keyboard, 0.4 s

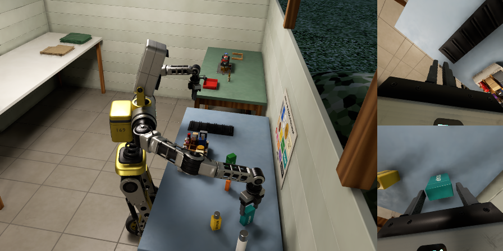R 336 1100 993, 0 100 0, 85 0 53, 76. L 84 994 1896, 0 100 0, 36 0 -93, 13. Base. Camera 1189, 2 54 84, 100 -5 0

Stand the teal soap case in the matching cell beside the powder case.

R> f6 s1
